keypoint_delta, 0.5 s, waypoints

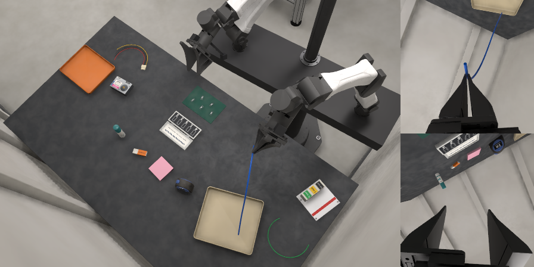R -154 1254 761, -59 26 -76, 57 -53 -62, 75. L 59 1077 359, -57 42 -71, 81 42 -40, 3. Camera 2269, -10 93 36, 99 10 0

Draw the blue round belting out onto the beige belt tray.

R500500500500501500500501500 L503551492498504503505508499
